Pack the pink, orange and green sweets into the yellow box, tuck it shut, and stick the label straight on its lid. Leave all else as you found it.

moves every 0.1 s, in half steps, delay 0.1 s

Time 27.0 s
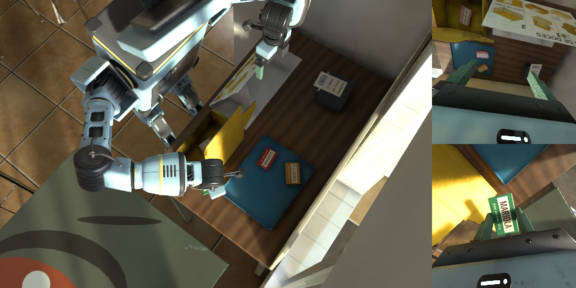C567 R475798340493599514532515407047e402732333 L528760424500600501565499576110e554739488

R412458561482558514500e431494503
R426484581482558511500e454482510
R445510595482558508500
R474534599480558504500e525482508
R499554601480558501500e563486505
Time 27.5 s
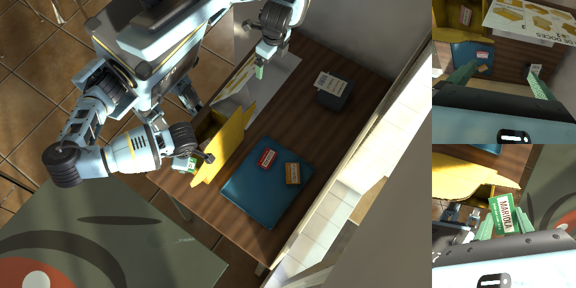C567 R454790358488599502478499402047e387727335 L528759424500600500565499576110e554738488

R523568595483556495500e594482511
R539574585485552490500e611476523
R549582578489548485500
R553586573490544481500
R548590572494538476500
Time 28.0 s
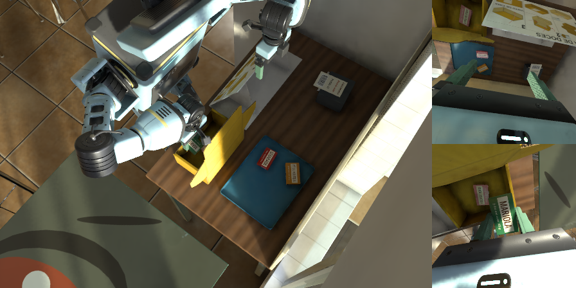C567 R461808381492599491433488427047e413723339 L528759424500600501565499576110e554739488

R541590574498534472500
R526564555500522479500
R512528526502508491500
R502506507503502497500
hold
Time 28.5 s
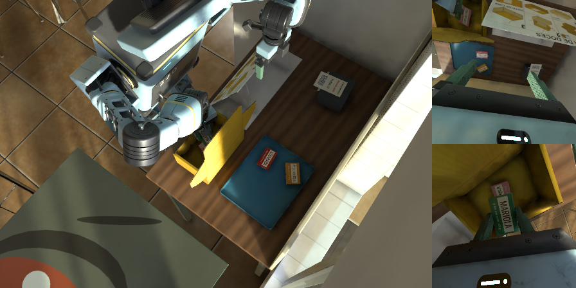C567 R470826396507599488416499446047e436728347 L528760424500600501565499576110e554739488

R500500500
hold
R505526497493502496500e526508513
R509564492484502491500
R509588490477502487500e570578517
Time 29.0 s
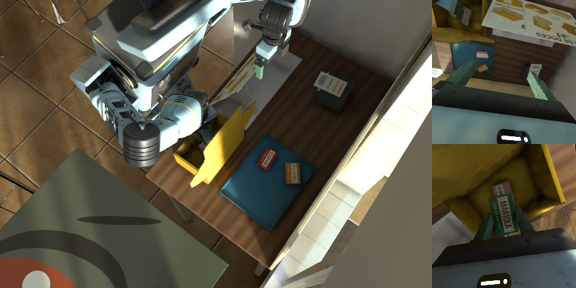C567 R470828396509599487415500447047e438729347 L528759424500600501565499576110e554739488

R511588488476500484500e552616498
R508572488484500488500e525616487
R505550488493500493513e500588479
R504524493e487552481
R501512499500500500500e488532487
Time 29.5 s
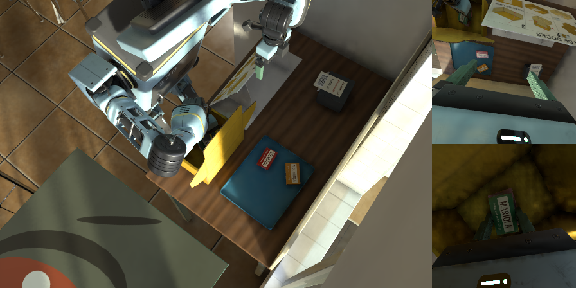C567 R473848393518594471415500448055e448753347 L528760424500600501565499576110e554739488

Re493516493
hold
R501500499
hold
L500500500500500500464
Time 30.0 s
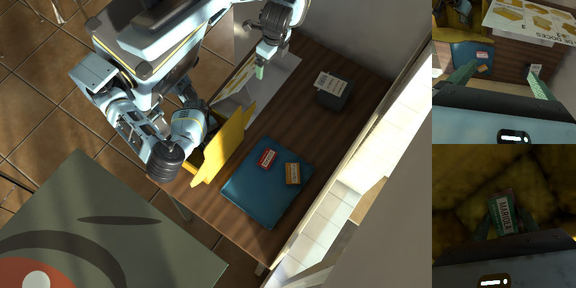C567 R473850392518594471415500448060e446758345 L528760424500600501565499576110e554739488

R496472507504500504500 L506506478506480505500e492484488
R491430516512500508500 L512514450516454512500e477458466
R488404516518500510500 L518522431522440514500e467452450
R487396515525500514476 L521528428523436513500e462456443
R484406491522490520500 L524538428522432509500e459464437
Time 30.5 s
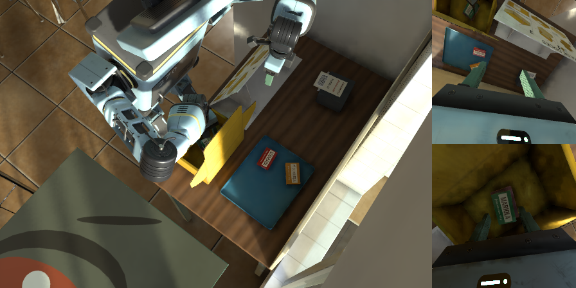C567 R472837395514597478415500447060e441748343 L530762415492599510541494591074e550732482

R476418455516476525500 L527546428520430504500e462488429
R467428428511464523500 L528556426516432500500e470516428
R457436419511456518500 L528572426514432499500e477540426
R452440415510452509500 L527586428510430495500e482548442
R452438415509450502500 L526592432502430491500e489546455
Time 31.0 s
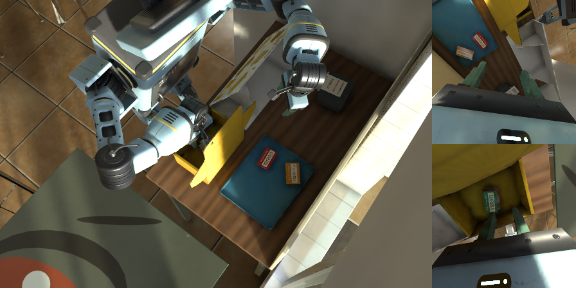C567 R464815382498600494431494428036e414736333 L537776396478596518480478595074e540732463

R454440414505448497500 L525600439497432492500e498548475
R459444410504446493500 L525610445491432492500e512556489
R466446406501446490500 L522616450488434492500
R471446403501446487500 L520614453487436491500
R474446400499444486500 L520616459484436491500
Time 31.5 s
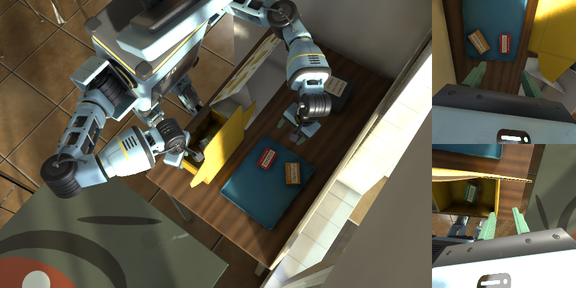C567 R452799359504600499473500404036e378742331 L544804380479598501426484565074e540746456

R477448399498444485500 L519616463481436491500
R486464429496460489500 L521616468478438491500
R495486469 L520618472475440492500
R502498494497496500500 L513584482481458494500
L504536493491482498500
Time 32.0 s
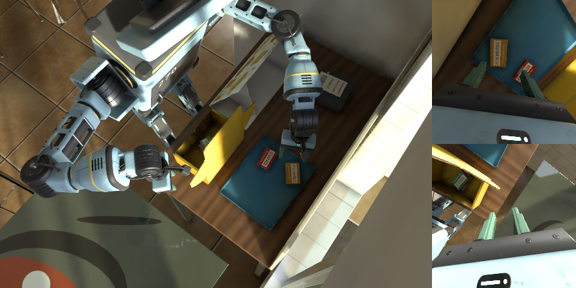C567 R447788339514599503511501401036e364748334 L549835371495597475401498515074e544758457

L499504499496496499500
R499502499
hold
hold
hold
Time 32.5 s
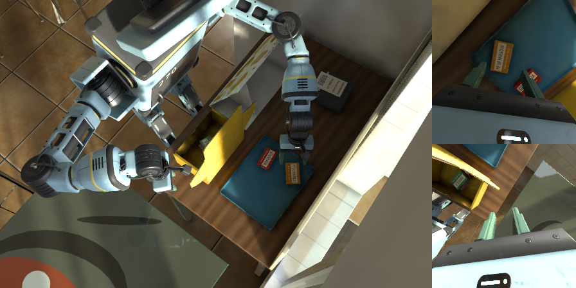C567 R447788339514599502512500401036e364748334 L550839370498596471400500507074e545759458

L505524488500498500496
L510546480500496500500
L509554478
L507546480500498500500
L502542486
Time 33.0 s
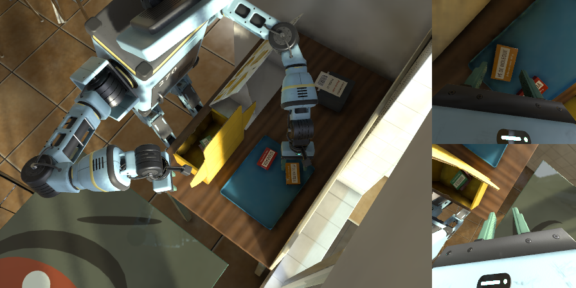C567 R447788339514599502512500401036e364748334 L552848366498596471400500505070e542766454

L499536489500498500473
L499522492
L501510496
hold
L500506500
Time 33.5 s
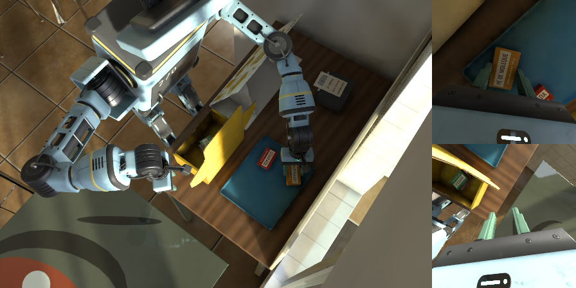C567 R447788339514599502512500401036e364748334 L552854364498596471400499504051e538773450

hold
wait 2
Le503512505
Le505522510
L501506501e505526510
Le502528510
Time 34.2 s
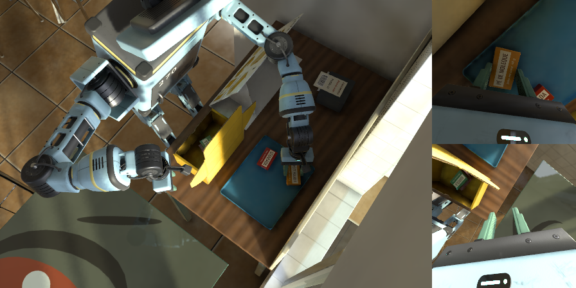C567 R447788339514599502512500401036e364748333 L551854364498596471400499504051e538775451

Le502530510
Le499530510
Le498530509
L497502503e499526510
L491472510e515502519
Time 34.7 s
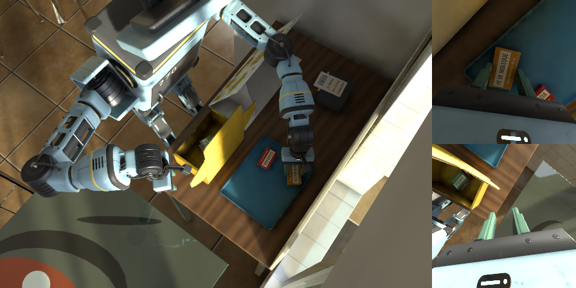C567 R447788339514599502512500401036e364748334 L552853363499595470400500504051e538781453

L499504499500500500500e500498497
hold
hold
hold
hold
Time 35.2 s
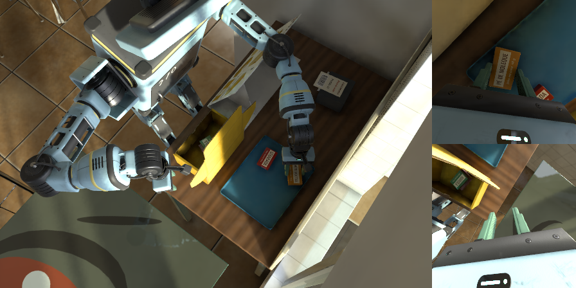C567 R447789339514599502512500401036e364748334 L552852363500595470400501503051e538782453

L503502500
L503502500e500490497
Le503486497
hold
hold
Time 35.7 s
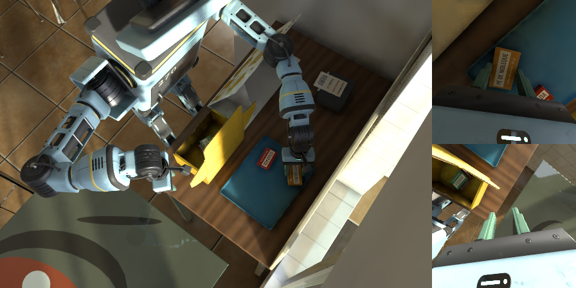C567 R447789339514599502512500401036e364748334 L552852363499595470400501504051e538780453

hold
hold
hold
L500500500
hold
Le500490497
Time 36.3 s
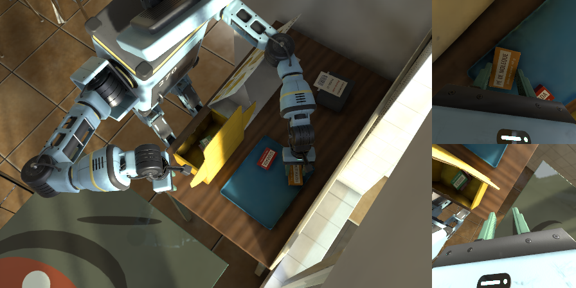C567 R447788339514599502512500401036e364748334 L553852363499595470400500503051e538780453

L499500499e500478494
Le499474492
Le498476493
Le497476492
Le495476490
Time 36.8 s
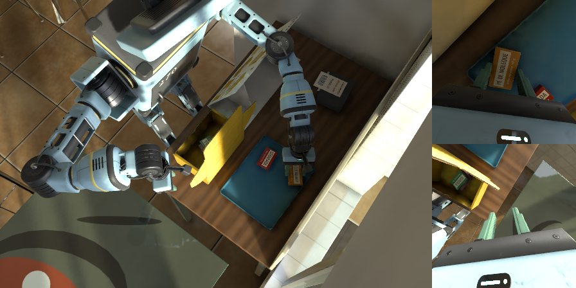C567 R447788339514599502512500401036e364748334 L553852363499595470400500503051e538775451

hold
hold
hold
R542484497501486499500 L493466505e510464509
R586466493501472499500 L485430511
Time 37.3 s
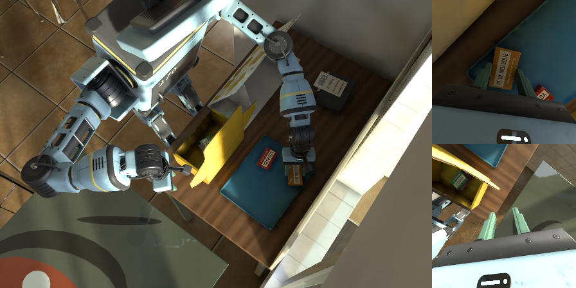C567 R448788339514599502513500401036e364748334 L553852363499596470400500503051e538772450

R607458493501468499500 L484414515500498500500
R606460495503468497500 L483418519501496501500
R602460494504466496500e599464497 L480410520501492501500
R603460492502466494500e601468504 L476404521500490500500
R603458492502468494500e603472511 L474404523500488500500
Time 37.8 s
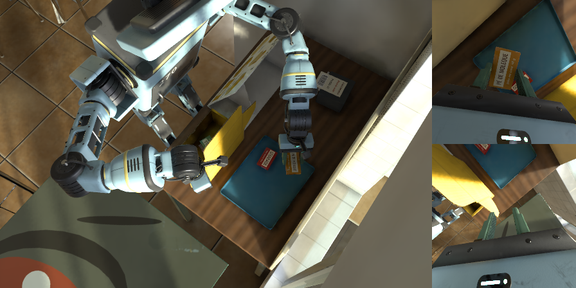C567 R476776337514599509543502410036e389738330 L548827367501595470400501499051e543753456

R603462492501468496500e603482516 L473410527501486501500
R603458492500468494500e606486525 L476402524501486501500
R602460494501468493500e607488533 L476404524501488501500
R594462493501470493500e602488542 L477410523501488501500
R587466492500474494500 L479420521501490501500
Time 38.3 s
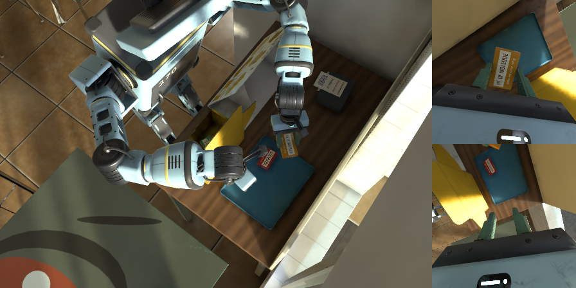C567 R504765335515598516568502427036e419732336 L541802374505595471401500486051e542733465

R563474495500480494500 L479418521500490500500
R530490497 L477412523500488500500
R504498498 L474406523500486500500
L472404523501486501500e475446526
L475402526501488501500
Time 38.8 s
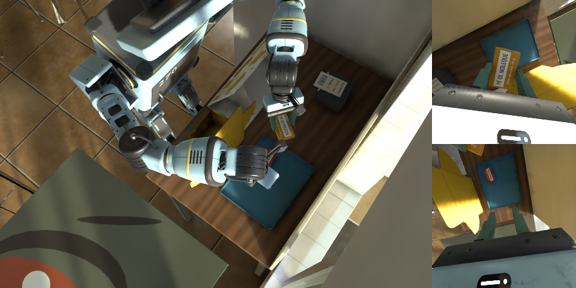C567 R514761334516597518576500435036e435732344 L535778380508595471403500475051e539720472

L477404525501488501500
R501502499 L483428519500490500500
L492466509
hold
L501502499
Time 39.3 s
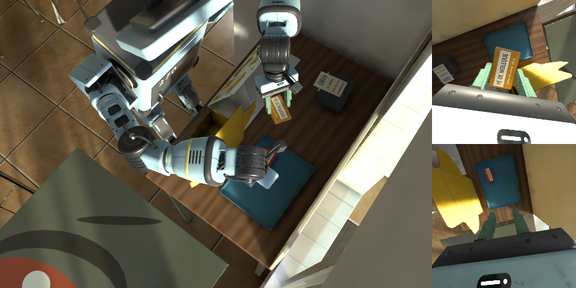C567 R514761334516597518576500435036e435731344 L531760385510596472406500467051e533710477

hold
hold
hold
B494496501
B484490502
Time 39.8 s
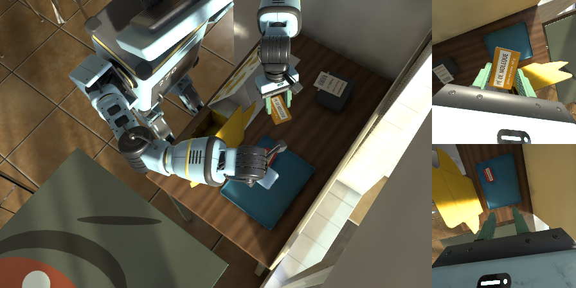C567 R514761334516597518576500435036e435731344 L531760385510596472406500467051e533710477

B472483503
B462477503
B454472504
R494498500500500500500 B449468505
B447467506
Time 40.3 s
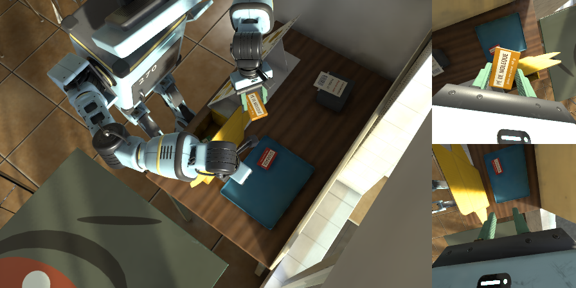C567 R494761339516597518577500436036e418731347 L510760389510596472406500466051e515710481

B448468505
B452470505
B457473504
B465478504
B475484503
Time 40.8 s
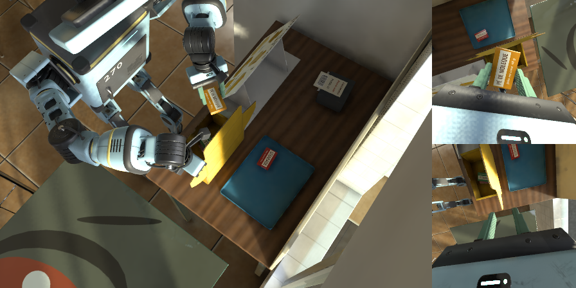C567 R465761344515597519578500438036e389731352 L480760395511595472407500464051e483710487

L506502500 B486491501
R508504500
hold
hold
hold
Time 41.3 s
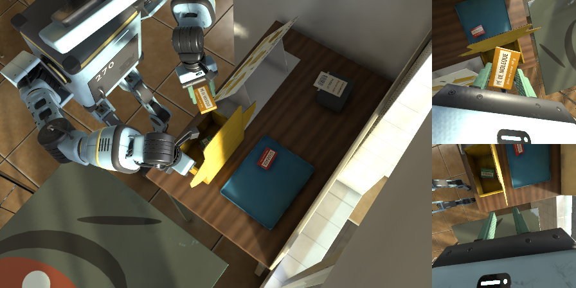C567 R460761345515597519578500438036e380732353 L476760396511596473407500464051e474710489

hold
hold
hold
hold
R501506499e504510496 L501506499
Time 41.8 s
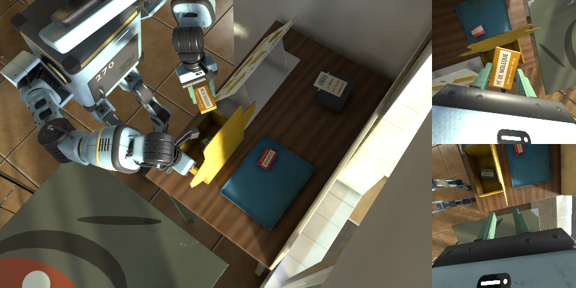C567 R460761345515597519578500438036e381732353 L475760396511596473407500464051e474710489

R501520499501500501500e510542487 L501518499501500501500e520530494
R503540500e515572476 L501536499e535558492
R504552498501500501500e516588471 L506550497501500501500e539572490
R501556499e515592473 L504556498501500501500e537576491
R499544499500500500500e512580478 L500544500e530568495
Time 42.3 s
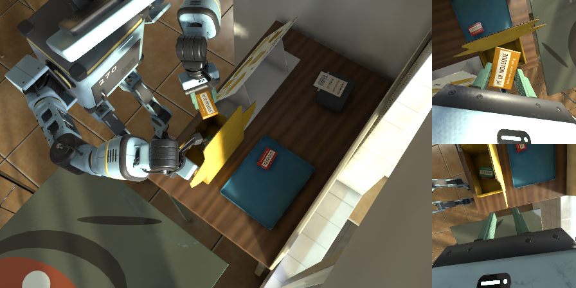C567 R461771345514597520578502438036e383745348 L476770396509596474407499464051e480720487

R497540503e512572484 L497538503e524562495
R499532504e511562488 L497532503e518556495
R499534501e511562491 L499536501e518558495
R500538500e511564491 L500538500e518560492
R501536501e511558494 L500534500e517556494
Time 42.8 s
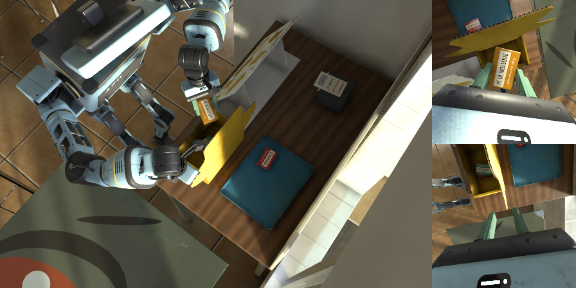C567 R460782345514597520578501438036e386765344 L475781396509596473407499464051e487738485

R499532501e507546493 L499532501e514550494
R499530501499500499500e501540493 L499530501499500499500e513548495
R499530501e500536492 L499532501e513552493
R499530501e501536493 L499532501e514556491
R499524501e501532496 L500526500e511554488
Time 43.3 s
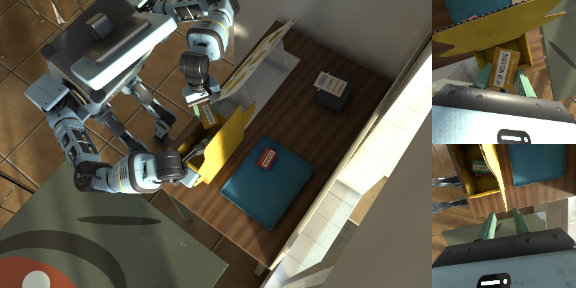C567 R460791345514597519578501438036e387778342 L475790396510596473407500464051e491752484

R500512500e501520499 L500512500e508544488
R500502500499500499500 Le504524490
L499498501500500497500
R499502501500500500500
hold
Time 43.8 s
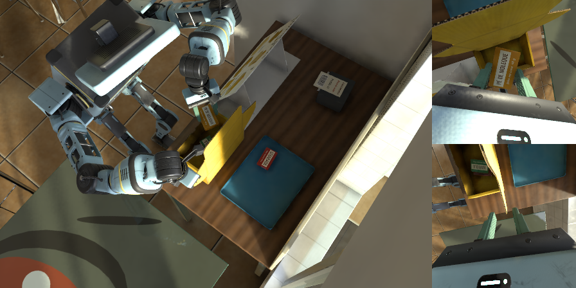C567 R460792345515597518578499438036e388782341 L475792397511596473407501464051e493761482

hold
L497544497499498501500
L490586496499494501500
L490604496501494501500
L490600496501494501500
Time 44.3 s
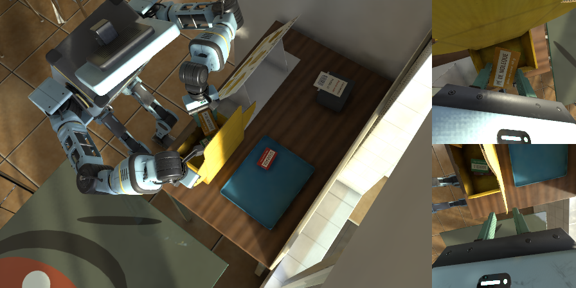C567 R460793346515597519578500438036e388783341 L474804396511595473408500461051e495765482

L490598496500494500500
R500500500 L491598497500494500500
L496594496
L498590493499498501500
L501586493500498500500e505538491
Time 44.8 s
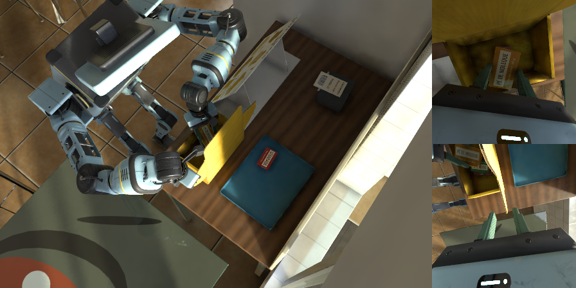C567 R460793345515597519578500438036e388782341 L472830395512596474409500458051e498777479

L504580493e504532493
L501560496
L501538499500500500513
L500518500
L500510500
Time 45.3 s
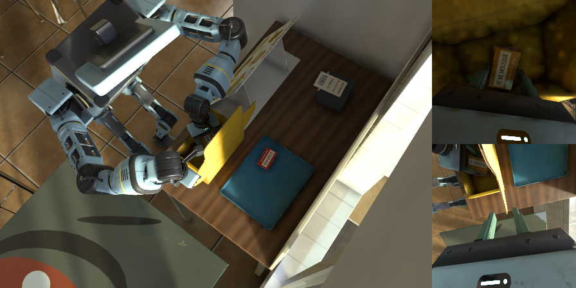C567 R460793345515597519578500438036e388782341 L472846394512596474410500457064e499786477

hold
hold
hold
L499454504
L499408507500502500472
L500386511500510497500
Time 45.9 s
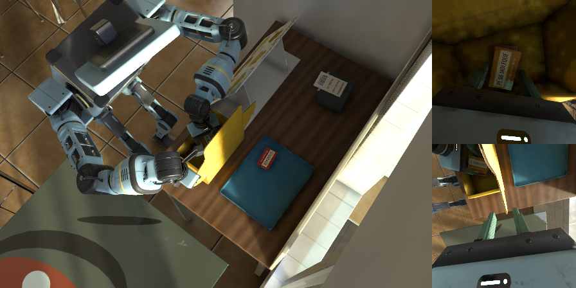C567 R460793345515597519578500438036e388782341 L472844394512596474410500457064e499785478

L505388515501522496500
L519390524503542491500e498450534
L535394530505556489500e500454541
L549396535508558488500
L556400537507554490500
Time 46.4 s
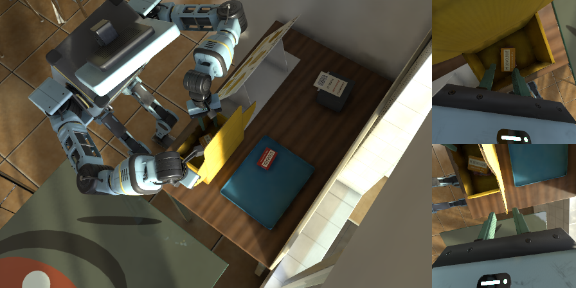C567 R460793345515597519578500438036e388783341 L476814399510595472401506484036e499771486

L565408536506550494500
L573412536507550496500
L584424536508550500500
L589444532510552504500
L591490517510554510500
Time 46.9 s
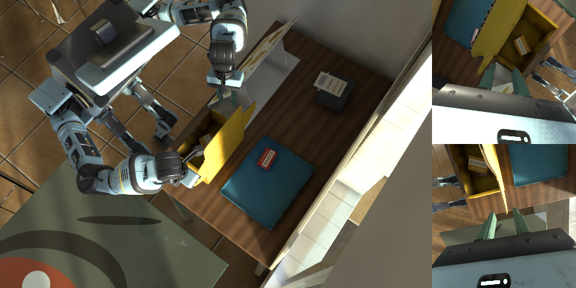C567 R460793345515597519578500438036e388782341 L495789409502597475406510532036e499766493

L585530501510550512500
L552534494507530510500
L517516497
hold
hold
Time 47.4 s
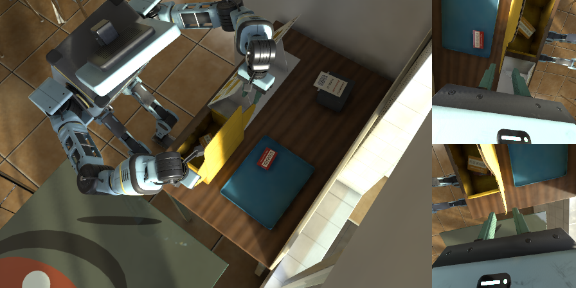C567 R460793345515597519578500438036e388782341 L512790411486598484422499562036e498769486

hold
L500502497500500500500
L500502497
L500502497
hold
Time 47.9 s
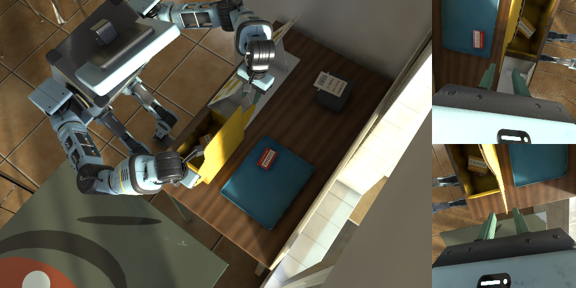C567 R460793345515597519578500438036e388782341 L511790411487598484422499562036e498769486

hold
hold
R504528501500498500500e490508493 L501530490
R510556504501496501500e483508489 L502560483500498500500
R513566507e478508488 L500572483
R510554510501500499464e480504489 L495560487500498500464
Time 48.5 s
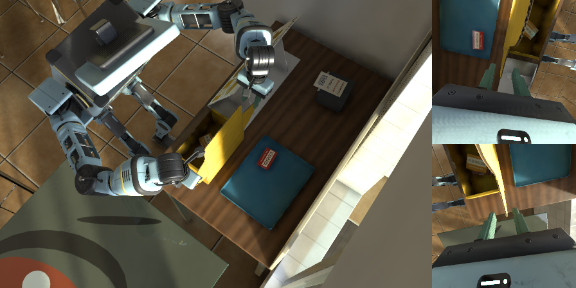C567 R461799346514597519579500439036e386784340 L512797409487598484421499562036e499773486

R503534508e491504492 L494536494
R500512503500500500500e494502497 L497514500
Re500500500 L500500500
hold
R500502500
